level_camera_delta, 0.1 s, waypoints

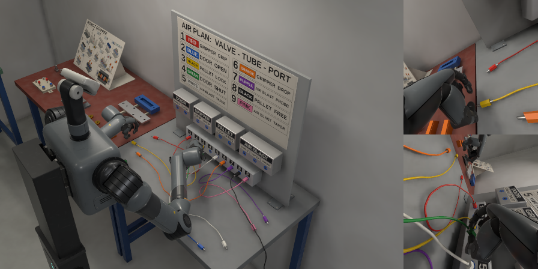R -3 1393 1545, 50 75 42, -50 -15 86, 1, tips 16 33 107, 25 57 109, 6 45 63, -14 43 56. L -357 1438 1745, 1 100 0, -42 0 -91, 9, tips 17 -28 107, 26 -64 109, 6 -44 75, -13 -40 67. Base. Camera 1485, 0 63 77, 100 0 0

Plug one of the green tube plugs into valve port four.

R508513505501500501499t504513493i499488493m500500500r500500500 L499499499500500500501t500500500i500500500m500500500r500500500 B500500500
